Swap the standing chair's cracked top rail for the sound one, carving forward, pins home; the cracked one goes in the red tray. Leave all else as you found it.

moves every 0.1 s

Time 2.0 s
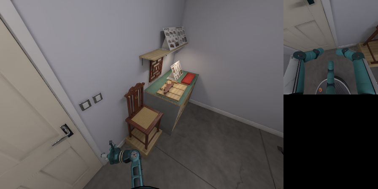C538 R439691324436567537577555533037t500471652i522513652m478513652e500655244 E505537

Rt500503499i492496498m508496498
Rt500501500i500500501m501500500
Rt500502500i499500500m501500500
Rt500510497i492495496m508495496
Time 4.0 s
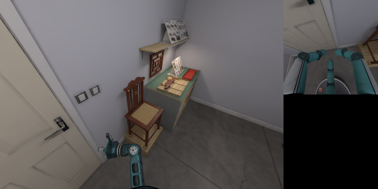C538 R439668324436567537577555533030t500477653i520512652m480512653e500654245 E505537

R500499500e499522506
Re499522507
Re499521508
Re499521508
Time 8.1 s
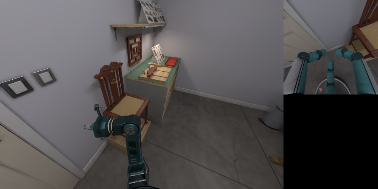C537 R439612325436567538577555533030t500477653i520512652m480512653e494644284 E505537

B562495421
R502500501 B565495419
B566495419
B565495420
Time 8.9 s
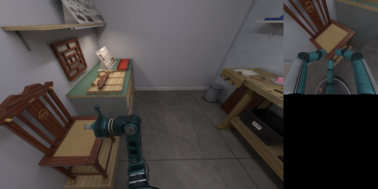C538 R439612325436567537577555533030t500477653i520512652m480512653e492643280 E505537

B540497450
B532498462
R499499498 B523499473
B513499485
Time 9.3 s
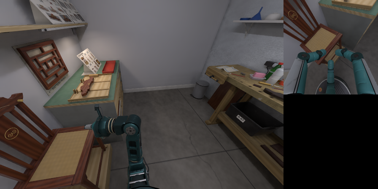C538 R439612324436567537577555533030t500477653i520512652m480512653e493644282 E505537

R498499497
R499499497
hold
hold
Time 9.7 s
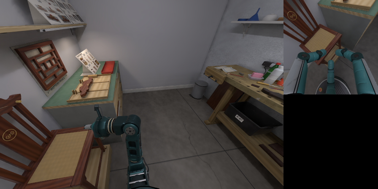C537 R439612325436567537577555533030t500477653i520512652m480512653e494644284 E505537

hold
hold
hold
hold
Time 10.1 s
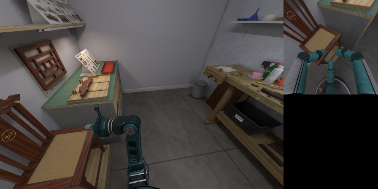C538 R439612324436567537577555533030t500477653i520512652m480512653e494644283 E505537

B500500500 E505500
E523500
E553499
E588498
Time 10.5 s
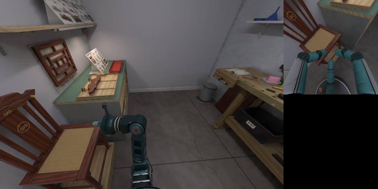C538 R446612329439567542579555527030t500477653i520512652m480512653e498644283 E510537

E619497
E639497
E647497
E641497
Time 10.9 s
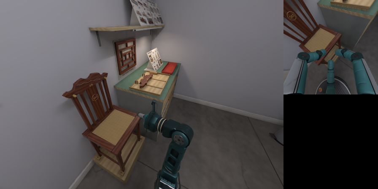C537 R513612341474567569580555477030t500477653i520512652m480512653e529644274 E544536

E622497
E591498
E554499
hold
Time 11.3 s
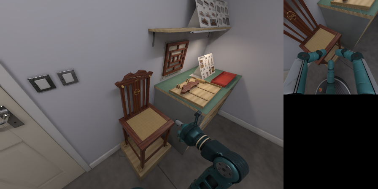C536 R553613328501567574566555449030t500477653i520512652m480512653e544644260 E566536

hold
hold
hold
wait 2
R491497508503497500500
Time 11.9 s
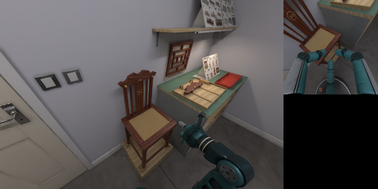C536 R555613327503567574565555448030t500477653i520512652m480512653e544644259 E567536

R481495517506494499500
R471493526509491499500
R465491531511490499500
R462489533513489499500
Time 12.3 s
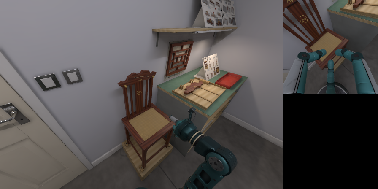C536 R544610337495558581571559462030t500477653i520512652m480512653e539645262 E567536

R461489533513488499500
R461489533513488500500
R462489534513488500500
R462489534513488499500
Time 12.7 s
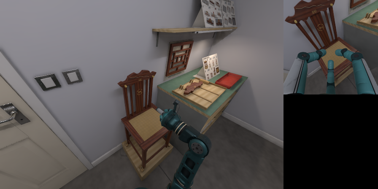C536 R527605351481543588576563485030t500477653i520512652m480512653e532646267 E567536

R462488534513488499500
R461489534513488499500
R461489534513488499500
R462489534513488499500
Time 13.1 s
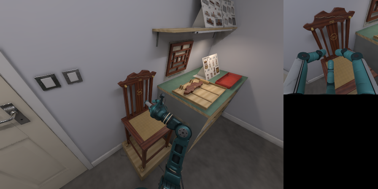C536 R511600365466528590578562510030t500477653i520512652m480512653e527643274 E567536

R462489535513488499500
R462489535513488499500
R462490535513488499500
R464491535512489499500
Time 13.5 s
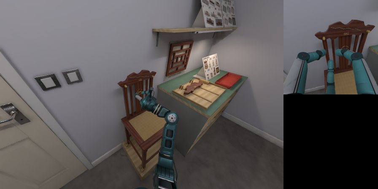C536 R494595380451512586575557534030t500477653i520512652m480512653e523637285 E567536

R466492533511490500500
R473493527509492500500
R481496520507494500500
R491498511504497499500
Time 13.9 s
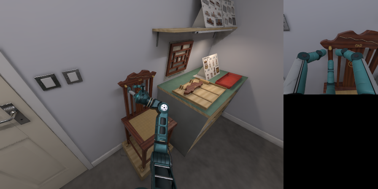C536 R482592391441501581570551550030t500477653i520512652m480512653e520629295 E567536

R497500504
hold
hold
hold
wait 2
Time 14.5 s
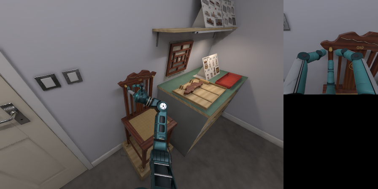C536 R482592393440500580570550551030t500477653i520512652m480512653e520628296 E567536

R494504508
R487509518
R480512526
R478513528
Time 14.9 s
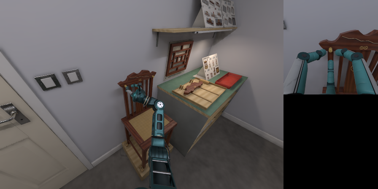C536 R477595399440500580570550552030t500477653i520512652m480512653e517624299 E567536

R481508524
R486503518
R489500514
R491500512
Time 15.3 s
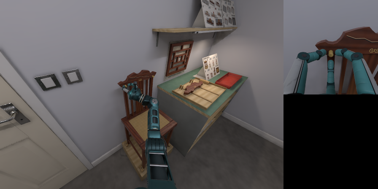C536 R470597407440500580569550552030t500477653i520512652m480512653e514617305 E567536

R494500508
hold
hold
Rt500503500i498499500m503498500
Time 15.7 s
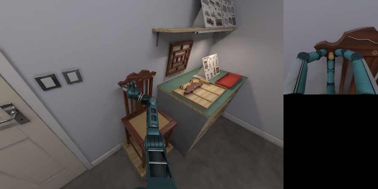C536 R469597409440500580570550551030t500477653i520512652m480512653e513614307 E567536

Rt500505500i496498500m505497500
Rt500505500
Rt500505500i496498500m505497500
Rt500505500i496498500m505497500
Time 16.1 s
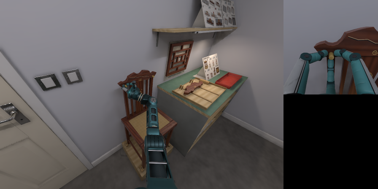C536 R469597409440500580570550551020t500482653i516510652m485509653e513614307 E567536

Rt500505500i496498500m505497500
Rt500505500i496498500m505497500
Rt500505500i496498500m505497500
Rt500504498i496497498m505497497
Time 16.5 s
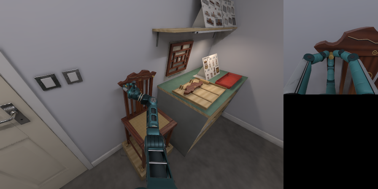C536 R469597409440500580570550551012t500487653i514508653m488507654e513614307 E567536

Rt500509494i488493492m513493491
Rt500515491i481489487m520489486
Rt500516491i481489487m520488486
Rt500515492
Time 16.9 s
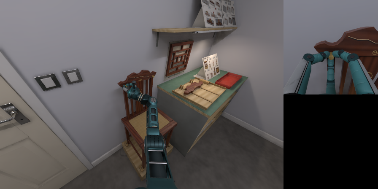C536 R469597409440500580570550551009t500488652i512507652m490506652e513614307 E567536

hold
hold
R507500491
R514500483
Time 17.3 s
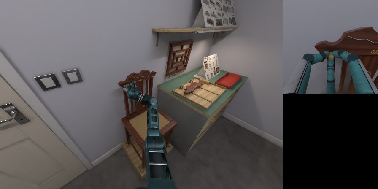C536 R471597407441500580570550551009t500488652i512507651m490506652e514616306 E567536

R518500478498500500500
R518500478496502500500
R515503482491504499500
R513506487487506498500
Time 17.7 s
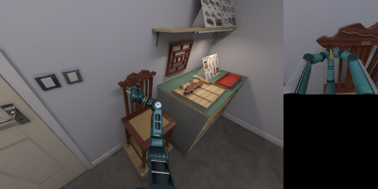C536 R477598399444508582572554544009t500488652i512507651m490506652e517625299 E567536

R510507493485508498500
R509508497484509498500
R507508499483508499500
R506508500483508499500
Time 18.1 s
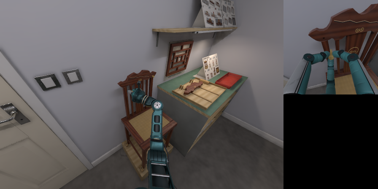C536 R481602398454529584577560522009t500488652i512507651m490506652e517628296 E567536

R505508501483509498500
R505508502484509498500
R505508502484508498500
R505508502483508498500
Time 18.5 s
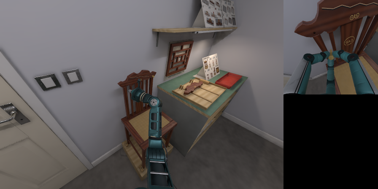C536 R484606399465550579580559498009t500488652i512507651m490506652e515626298 E567536

R506508502484509498500
R506508501485508498500
R505506500487506498500
R504504499491505499500
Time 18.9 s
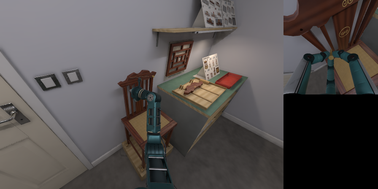C536 R486610399474566571581555478009t500488652i512507651m490506652e514622301 E567536

R502502499495503500500
hold
hold
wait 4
B501500500
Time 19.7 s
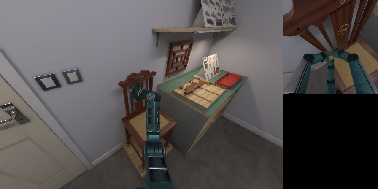C536 R487610399476568569580554475009t500488652i512507651m490506652e513621302 E567536

B505500500
B510500500
R501500501 B516500501
B522500501
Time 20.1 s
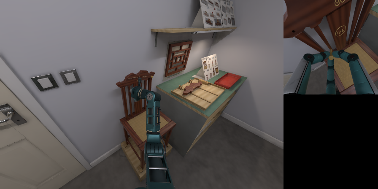C536 R487610399476568569580554475009t500488652i512507651m490506652e512621302 E567536

B528500501
B533500502
B538500502
B542500502
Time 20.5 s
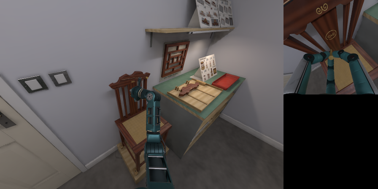C536 R487610399476568569580554475009t500488652i512507651m490506652e513621302 E567536

B547500501
B552500502
B556500502
B560500502
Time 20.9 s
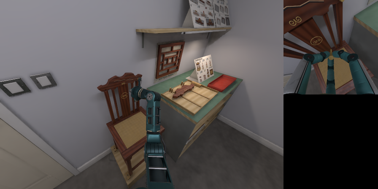C536 R487610399476568569580554475009t500488652i512507651m490506652e510621301 E567536

B564500501
B567500501
B569500502
B571500502
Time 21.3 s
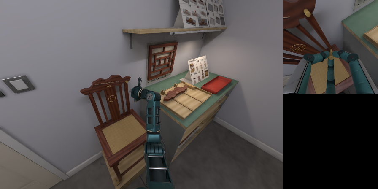C536 R487610399476568569580554475009t500488652i512507651m490506652e510621301 E567536

B574500502
B576500502
B577500502
B578500502
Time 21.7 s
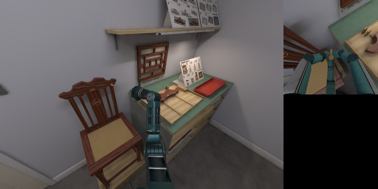C536 R487610399476568569580554475009t500488652i512507651m490506652e509621300 E567536

B579500502
B578500502
B577500502
B577501502
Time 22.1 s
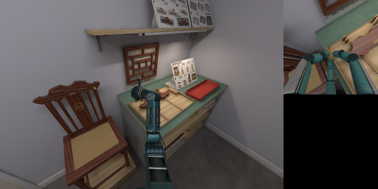C536 R487610399476568569580554475009t500488652i512507651m490506652e509621301 E567536

B576501502
B574500501
B572500500
B570500501
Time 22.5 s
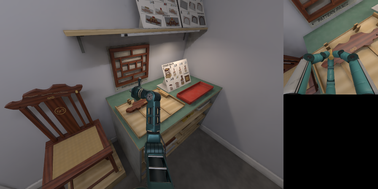C536 R487610399475568569580555475009t500488652i512507651m490506652e510621301 E567536

B567500502
B563500501
B560500502
B556500502
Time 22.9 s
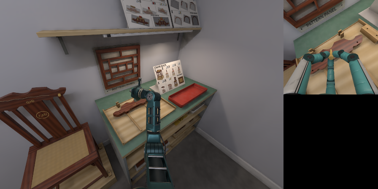C536 R487610399475568569580555475009t500488652i512507651m490506652e510621301 E567536

B552500501
B547500501
B543500501
B538500501
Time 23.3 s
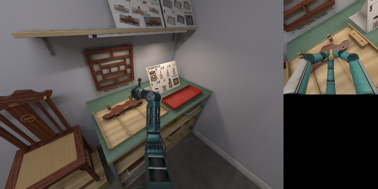C536 R486610399475568569580555475009t500488652i512507651m490506652e511621301 E567536

B532500501
B527500501
B522500501
B517500500
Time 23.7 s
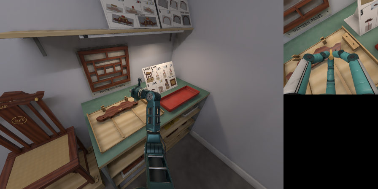C536 R486610399475568569580555475009t500488652i512507651m490506652e512621302 E567536

B511500500
Ri482489489
hold
hold
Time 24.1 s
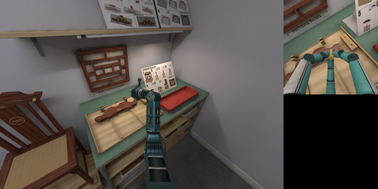C536 R487610399475568569580554475009t500488652i512507652m490506652e513621302 E567536

hold
hold
hold
B504500503
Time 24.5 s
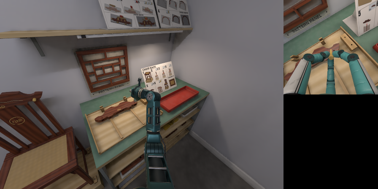C536 R487610399476568569580554475009t500488652i512507652m490506652e513621302 E567536

B512500509
B523500517
B534501525
R502501501 B544501533
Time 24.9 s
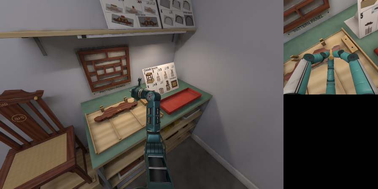C536 R487610399476568570580554475009t500488652i512507652m490506652e514621303 E567536

B552502539
B558502543
B564503547
R500500501 B569503550
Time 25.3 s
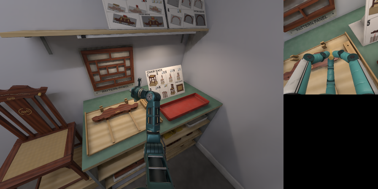C536 R486610399476568569580554475009t500488652i512507652m490506652e511621301 E567536

B571504552
B572504551
B570503550
B568503547
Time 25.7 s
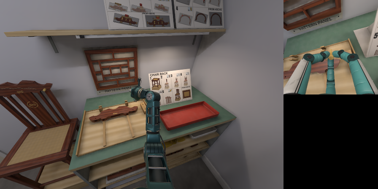C536 R486610399476568569580554475009t500488652i512507652m490506652e511621300 E567536

B563503546
B558503542
B550502536
B541502529
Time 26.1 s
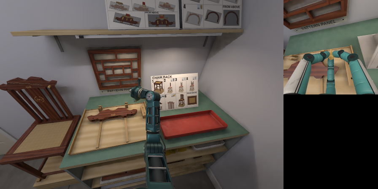C536 R486610399475568569580555475009t500488652i512507652m490506652e511621301 E567536

R499500499 B532501522
B522501514
R501499499 B511501506
R500499499
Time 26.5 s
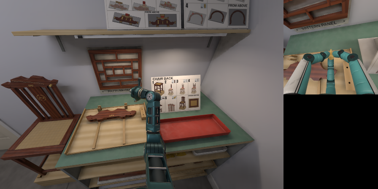C536 R486610399475568569580555475009t500488652i512507652m490506652e512621302 E567536

hold
hold
hold
hold
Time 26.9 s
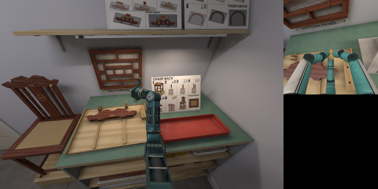C536 R486610399476568569580554475009t500488652i512507652m490506652e513621302 E567536

R502502499496502500500 B500500500
R504504498492504499500
R506504498489506498500
R508505497486507498500
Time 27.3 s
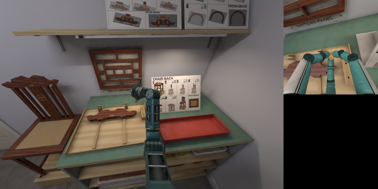C536 R489612398481576562579550464009t500488652i512507652m490506652e513619304 E567536

R508506497484508499500
R508505497484509498500
R508505497484509498500
R509506497484508498500
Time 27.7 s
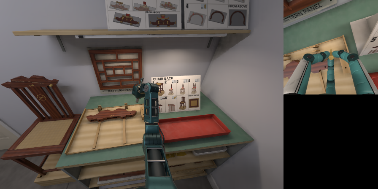C536 R492615396488587547575539447009t500488652i512507652m490506652e511612308 E567536

R509506497484508498500
R509506497484508498500
R508507498485508498500
R508509498485508498500
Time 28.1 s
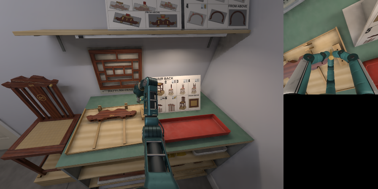C536 R496618395495596527569523431009t500488652i512507652m490506652e511603312 E567536

R507511497485508498500
R507513498486508498500
R506516499489506498500
R504516499492504499500
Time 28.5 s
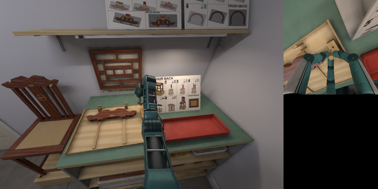C536 R499624393499600506561505421009t500488652i512507652m490506652e510595315 E567536

R501510499496502500500
R500503500499501500500
R500500500
hold
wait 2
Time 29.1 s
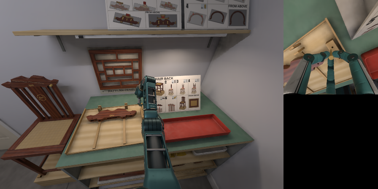C536 R499626393499600504560503420009t500488652i512507652m490506652e510594316 E567536

hold
R503506500
R505512501499499500500
R505512500
R502507500
